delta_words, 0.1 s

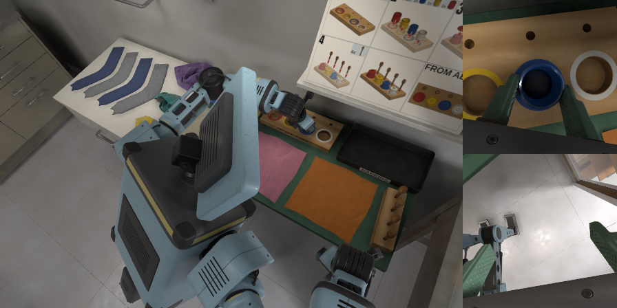R 165 878 98, 0 100 0, 59 0 -81, 110. L 169 954 675, 36 90 25, 56 1 -83, 47. Base. Camera 1813, -13 85 50, 99 15 0

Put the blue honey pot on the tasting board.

R right 0 L right 0 tipaway 0 close 4 B500500500
